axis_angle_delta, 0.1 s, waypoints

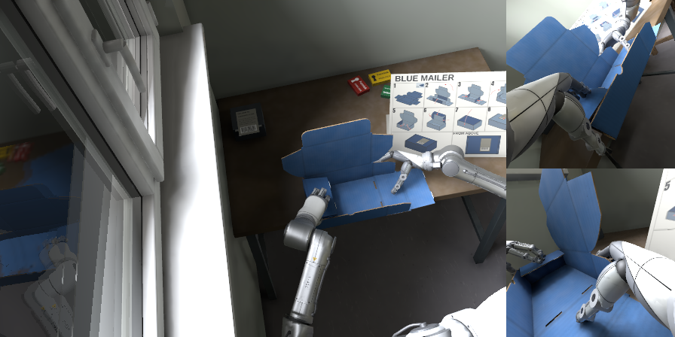R 697 19 835, -14 85 -51, 93 29 22, 104, tips 9 -9 133, 25 112 135, 6 113 136, -12 113 131. L 645 275 869, 33 -9 -94, -63 72 -29, 104, tips 9 10 133, 25 -113 135, 7 -112 135, -11 -113 132. Base. Camera -125 539 2373, 56 -7 -82, -34 -93 -15

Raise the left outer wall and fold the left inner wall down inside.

right position: 0.1 0.2 -1.4; rotation: 0.14 -0.99 -0.03 3.7; gripper: 10.2; thumb: 0.0 0.2 0.0; index: 0.0 0.1 0.0; middle: 0.0 0.0 0.0; ring: 0.0 0.0 0.0
left position: 1.1 1.6 -0.2; rotation: 0.11 -0.21 -0.97 18.3; thumb: 0.0 -0.1 0.0; index: 0.0 0.0 0.0; middle: 0.0 0.2 0.0; ring: 0.0 0.1 0.0
base: 0.0 0.0 0.0
